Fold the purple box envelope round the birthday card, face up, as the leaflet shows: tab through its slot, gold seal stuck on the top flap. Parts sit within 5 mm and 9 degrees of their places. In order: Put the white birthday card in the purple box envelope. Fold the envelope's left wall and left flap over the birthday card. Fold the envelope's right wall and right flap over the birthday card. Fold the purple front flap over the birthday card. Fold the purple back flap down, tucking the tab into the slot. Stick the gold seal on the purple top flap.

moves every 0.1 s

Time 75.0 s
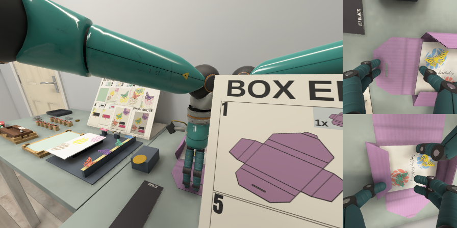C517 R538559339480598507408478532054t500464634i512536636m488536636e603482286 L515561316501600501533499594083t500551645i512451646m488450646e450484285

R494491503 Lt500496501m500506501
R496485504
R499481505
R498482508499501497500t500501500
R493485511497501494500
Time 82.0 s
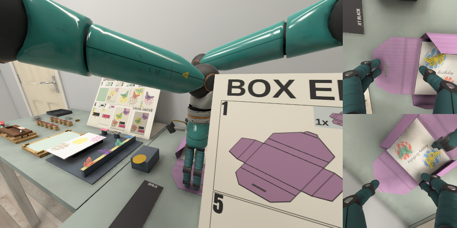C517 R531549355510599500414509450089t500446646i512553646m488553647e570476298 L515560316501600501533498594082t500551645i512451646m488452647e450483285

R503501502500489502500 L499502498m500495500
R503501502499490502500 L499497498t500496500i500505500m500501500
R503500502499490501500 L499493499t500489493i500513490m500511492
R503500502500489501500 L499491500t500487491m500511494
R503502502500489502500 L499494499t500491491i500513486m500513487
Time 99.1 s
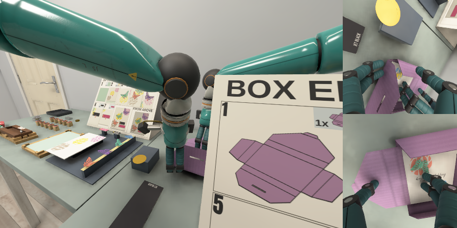C517 R531562343498600497447496415092t500445646i512555647m488553647e584482295 L500553324500590543499457590066t500542641i512459642m488459642e432476285

Rt500505500
hold
Ri500499500m500499500
hold
R500506497t500499501i500504500m500504500
R500501497t500492502i500514500m500514500
R500495497t500485502i500517500m500520500
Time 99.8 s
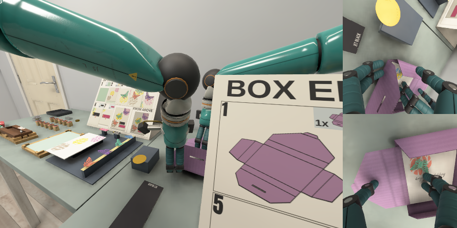C517 R531562343498600497447496415098t500443646i512559647m488558647e584482295 L500553324500590543499457590065t500542641i512459642m488459642e432476285

R501494501499499500500t500485500i500514499m500514499
R499495503500498500500t500490499i500504500m500505500
R498499503500497500500
R498501504500496500500
R498501504500496500500t500500499m500499500
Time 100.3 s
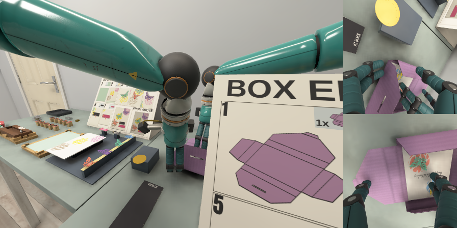C517 R530559344498600497451496413126t500428646i512571646m488571647e583482295 L500553324500590543499457590065t500542641i512459642m488459642e432475285

R498501504500496500500
R498501504500496500500
R498501504501496499500
R498502504501497499500
R499503503500497500500
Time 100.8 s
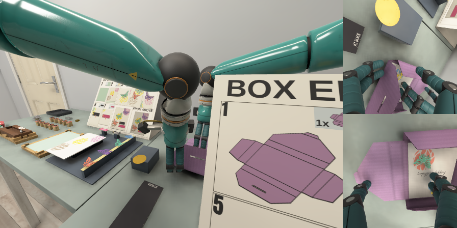C517 R529560346499600498457497410125t500428645i512571647m488570647e580482296 L500553324500590543499457590065t500542641i512459642m488459642e432476285

R500506502
R500509500
R500508500
R500506500t500502500i500497500m500498500
R500505501t500504502i500497501m500497501
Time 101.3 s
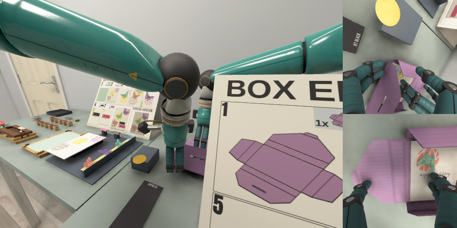C517 R529562347499600498459497409125t500428645i512571646m488570647e579484296 L500553324500590543499457590065t500542641i512459642m488459642e432476285

R501504502t500507503i500495502m500495502
R502504503t500510503i500493502m500493502
R502505503t500506501i500495501m500495501
R501505502t500506501i500495501m500495501
R501506502t500503501i500497501m500497501
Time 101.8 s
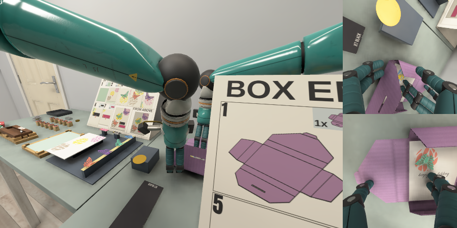C517 R530562348499600498459498409116t500433646i512567647m488567647e578484296 L500553324500590543499457590065t500542641i512459642m488459642e432476285

R501506502t500506501i500495501m500495501
R502506503t500503501i500497501m500497501
R502506503t500505501i500495501m500495501
R502506503t500502500i500497500m500497500
R502506503498500501500t500503501i500495501m500495501
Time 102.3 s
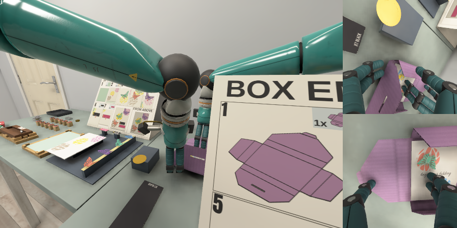C517 R530562350499600498458498409110t500438647i512566647m488565648e577484296 L500553324500590543499457590065t500542641i512459642m488459642e432476285

R502506503t500501499i500497500m500497500
R502506503498499501500t500503500i500496501m500496501
R502507503i500496500m500496500
Rt500502500i500495500m500495500
Rt500502500i500495500m500495500
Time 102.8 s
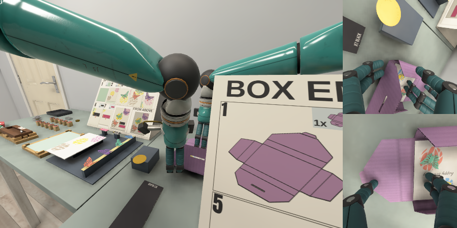C517 R531562351499600498458498409102t500443647i512562648m488562648e577484296 L500553324500590543499457590065t500542641i512459642m488459642e432476285

Rt500502500i500495500m500495500
Rt500503500i500494500m500494500
Rt500504500
Rt500504500i500494500m500494500
R500506499t500505500i500494500m500494500
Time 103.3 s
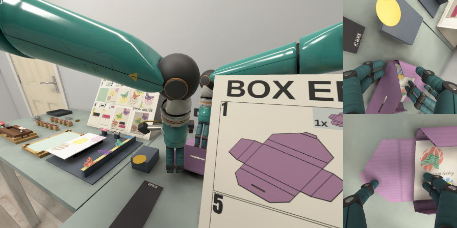C517 R531562351499600497459497409095t500445646i512557647m488557647e576484296 L500553324500590543499457590065t500542641i512459642m488459642e432476285

Rt500506500i500494500m500494500
Rt500507501i500494501m500494501
Rt500508501i500494501m500494501
Rt500507500 L500500500
R499504498497500501500t500504500i500497500m500497500 L499497498
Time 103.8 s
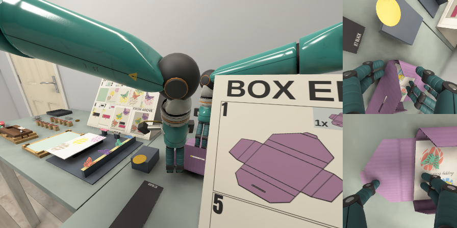C517 R531562351498600497459496409088t500447646i512553647m488552647e576484296 L500553324500590543499457590065t500542641i512459642m488459642e432476285

R499503498496499501500t500499500i500501500m500501500 L497495496
R499503498t500495500i500504500m500505500 L497494495499501500500
R499503498 L499495495
R499503497499500501500t500495499m500503499 L500496495499502500500
R498503497 L499497494498504501500
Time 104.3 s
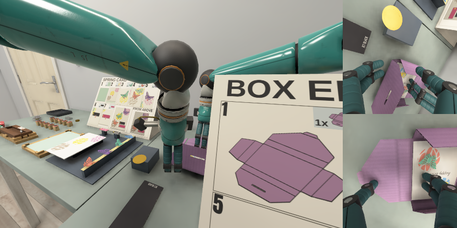C517 R530561350498600495459494409096t500443645i512556647m488556647e576484296 L499550321501591541501459591065t500542641i512459642m488459642e429474285

R496503495 L500498494497505501500
R494503492t500498500 L501499493496506500500
R493502490e502497500 L501499493496506500500
R493502489t500502501 L501499493497506500500
R493502489t500504501 L501500494497506501500
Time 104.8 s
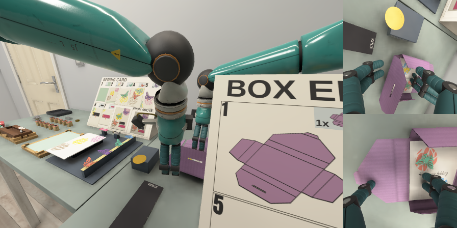C517 R527562346498600495459494409101t500438645i512556647m488556646e577483296 L500549317504593536512464593065t500542641i512459642m488459642e427472284

R493502490t500505501 L501500494496506501500
R494502491 L501499494496506500500
R495503493t500506501 L501499494497505500500
R497503495t500506501 L501500496498503500500
R498503496t500506501
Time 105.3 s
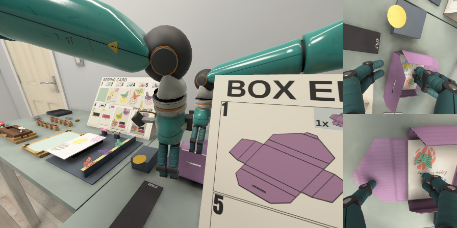C517 R525562343498600495459494409099t500440645i512556647m488556646e578483296 L500548314507595530520469593065t500542641i512459642m488459642e426471284

R499503497t500506501
Rt500506501
Rt500507501
hold
Rt500507501
Rt500507501
hold
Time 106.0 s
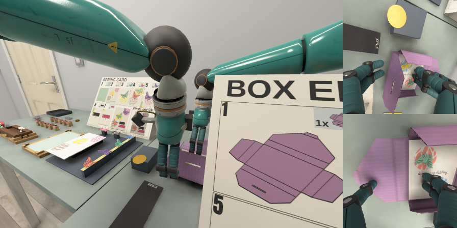C517 R525562342498600495459495409097t500442645i512556647m488556646e578483296 L500548314507595530520469593065t500542641i512459642m488459642e426472284

R499503497t500507501
R498503496
R498504495t500506501
R498504495
R498504494t500505501
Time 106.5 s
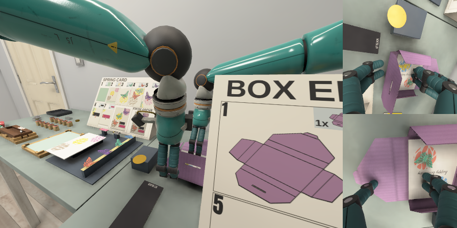C517 R524561341498600495459495409095t500444646i512556647m488556646e579483296 L500548314507595530520469593065t500542641i512459642m488459642e426472284

R498504494
R498504494
R499504495t500507500i500497499m500495500
R499502496t500513499i500490499m500487499
R500500498t500512499i500489499m500487498
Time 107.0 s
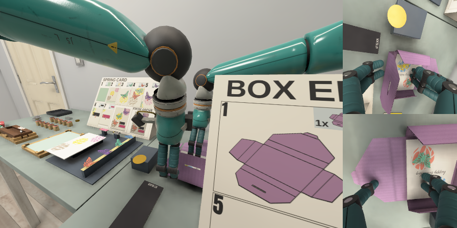C517 R523561339498600495460495409088t500447645i512552646m488551646e579483296 L500548314507595530520469593065t500542641i512459642m488459642e426472284

R500497500t500510499i500488495m500487493
R501493501t500505498i500487489m500485485
R502491503t500504496i500487485
R504494505t500505493i500496493m500497493
R506499509t500508489i500497494m500499497
